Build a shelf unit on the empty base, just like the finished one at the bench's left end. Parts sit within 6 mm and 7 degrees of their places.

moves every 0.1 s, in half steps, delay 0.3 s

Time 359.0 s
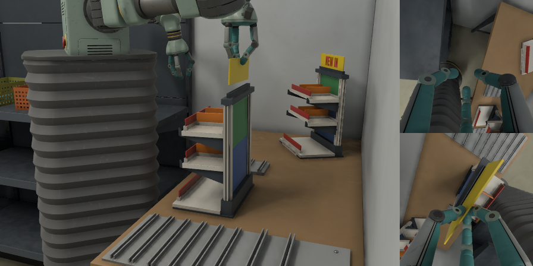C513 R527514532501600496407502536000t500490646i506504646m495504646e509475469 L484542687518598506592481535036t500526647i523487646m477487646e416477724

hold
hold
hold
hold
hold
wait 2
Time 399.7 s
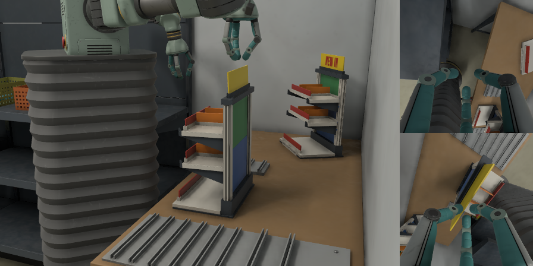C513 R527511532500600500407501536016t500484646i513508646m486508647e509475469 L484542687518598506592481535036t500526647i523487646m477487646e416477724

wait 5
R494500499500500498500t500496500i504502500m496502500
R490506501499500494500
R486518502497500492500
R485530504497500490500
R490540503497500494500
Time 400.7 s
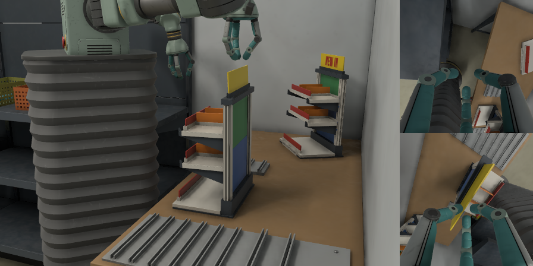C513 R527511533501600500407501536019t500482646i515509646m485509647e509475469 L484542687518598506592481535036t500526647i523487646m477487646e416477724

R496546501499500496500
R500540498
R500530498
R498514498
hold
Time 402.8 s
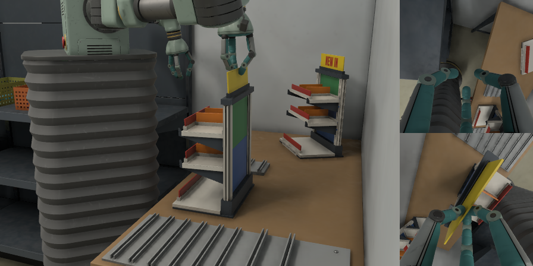C513 R526521533506600498407506536000t500490646i506505645m495505646e508480468 L484542687518598506592481535036t500526647i523487646m477487646e416477724

Rt500523486m523483480
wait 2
R504498497501500504500
R509498495505500509500
R509498495505500511500
hold
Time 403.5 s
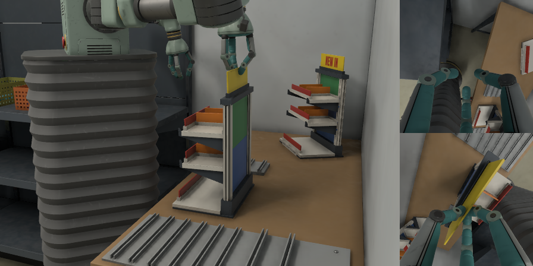C513 R526521533506600498407506536000t500491646i506505645m495505646e508480468 L484542687518598506592481535036t500526647i523487646m477487646e416477724

Rm525484478
hold
hold
R496496499500500500500t500517490i482488486m519487485
R496498498500500502500t500514493i486491490m515489489
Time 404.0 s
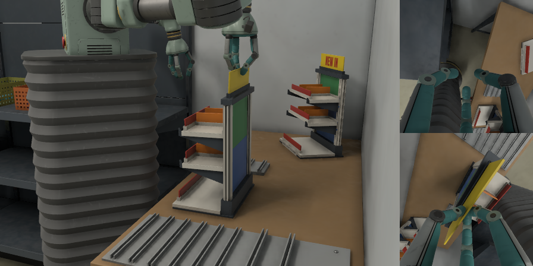C513 R527521532501600500407501536000t500491646i506505645m495505646e508480467 L484542687518598506592481535036t500526647i523487646m477487646e416477724

Rt500511494i490493493m512491492
R498498498t500509496i492494495m509493494
R498498500t500508496i494495496m507494495
Rt500507497i495496497m506495496
Rt500506497i496496497m505495496
Ri496496498m505495497
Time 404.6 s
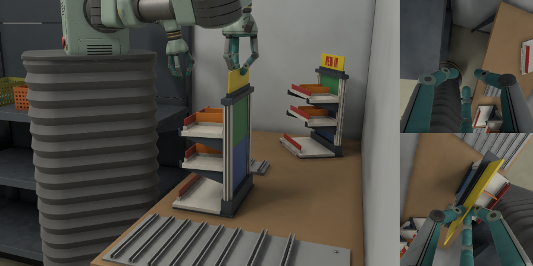C513 R527521532500600500407500536001t500490647i506505645m495505646e508480467 L484542687518598506592481535036t500526647i523487646m477487646e416477724

Rt500505497i497497498m504496497
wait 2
Rt500503499i499498499m502498499
Rt500500501i500500501m500500501
Rt500499500i501501500m499501500
Rt500497500i502501500m498501500
Rt500496499i504502499m496502499
Rt500495500i504502500m494503500
Rt500498500i504501501m494502500
Rt500499500i503501501
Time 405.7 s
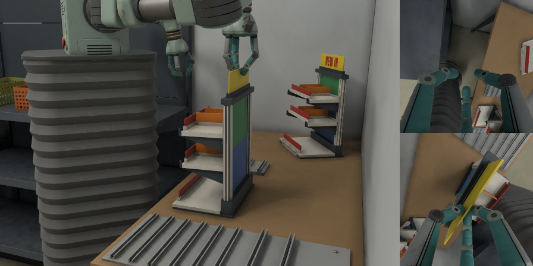C513 R527521532500600500407500536006t500487647i508506646m493506647e508480467 L484542687518598506592481535036t500526647i523487646m477487646e416477724

hold
Ri502500500
R498494500i501500500
R498490500
R498478500m500499500
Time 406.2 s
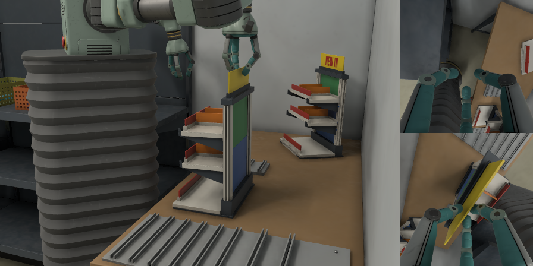C513 R527521532500600500407500536016t500484647i513508647m487509646e508480467 L484542687518598506592481535036t500526647i523487646m477487646e416477724

R498468500
R496458498
R496452498
R496456498
R498466500
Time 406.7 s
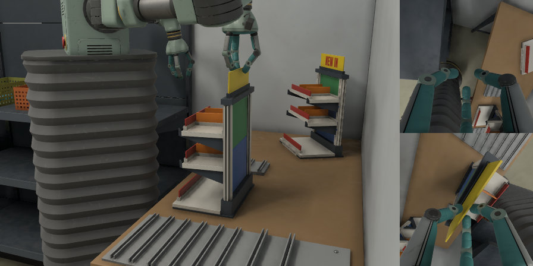C513 R527518532500600500407500536016t500484647i514508646m486508646e508478468 L484542687518598506592481535036t500526647i523487646m477487646e416477724

R498478500
hold
hold
hold
hold
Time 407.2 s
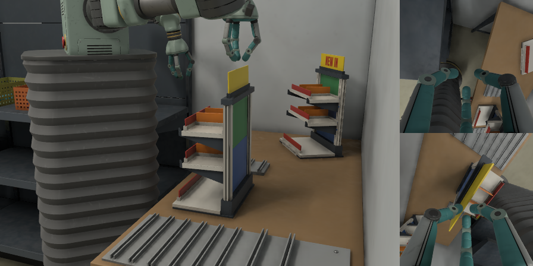C513 R527511532500600500407500536016t500484647i514508646m486508646e509475469 L484542687518598506592481535036t500526647i523487646m477487646e416477724

hold
hold
hold
hold
hold
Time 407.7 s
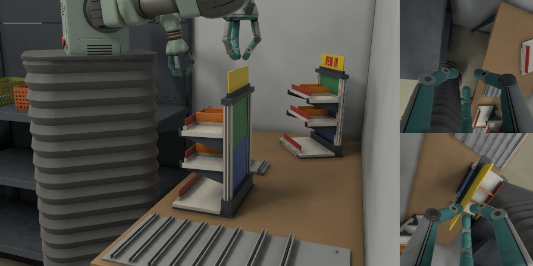C513 R527511532500600500407500536016t500484647i514508646m486508646e509475469 L484542687518598506592481535036t500526647i523487646m477487646e416477724

hold
hold
hold
hold
hold
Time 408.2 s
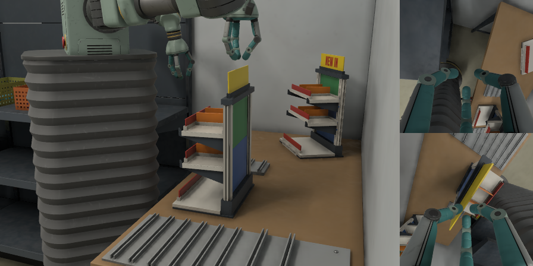C513 R527511532500600500407500536016t500484647i514508646m486508646e509475469 L484542687518598506592481535036t500526647i523487646m477487646e416477724

hold
hold
hold
hold
hold
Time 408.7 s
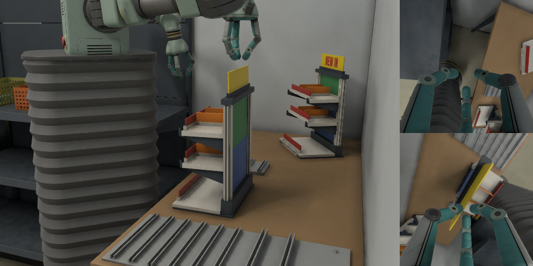C513 R527511532500600500407500536016t500484647i514508646m486508646e509475469 L484542687518598506592481535036t500526647i523487646m477487646e416477724

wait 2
R498486500t500492500i507504500m493504500 Lt500504500i503498500m497498500
R498470500t500486500i512507500m488507500
R498444500 Li503498500
R498420500
R496404499
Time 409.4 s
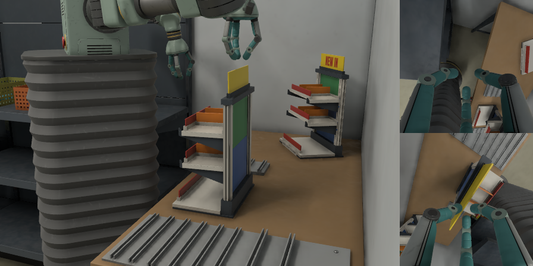C513 R527510532500600500407500536022t500480647i516510646m484509646e509475469 L484542687518598506592481535039t500528647i524486646m476486646e416477724

R496402499e498430514
R496418499i501500500e495436511
R498440500e493448507
R498466500
hold
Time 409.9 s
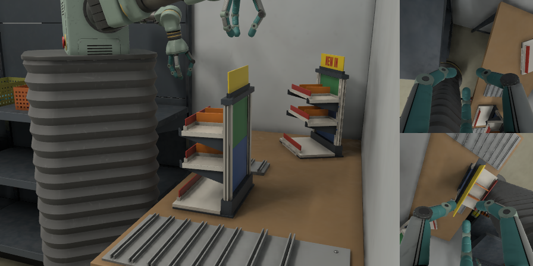C513 R527492532500600500407500536044t500470647i526515647m475515646e509462471 L484542687518598506592481535044t500530647i526485646m474485646e416477724

hold
hold
hold
hold
hold
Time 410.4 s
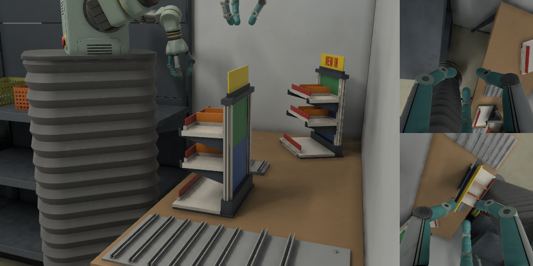C513 R527488533500600500407500536044t500470647i526515647m474515646e508459472 L484542687518598506592481535044t500530647i526485646m474485646e416477724

hold
hold
hold
hold
hold
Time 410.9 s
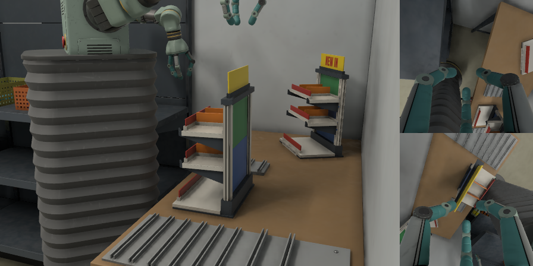C513 R527488533500600500407500536044t500470647i526515647m474515646e508459472 L484542687518598506592481535044t500530647i526485646m474485646e416477724

hold
hold
hold
hold
hold
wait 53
done
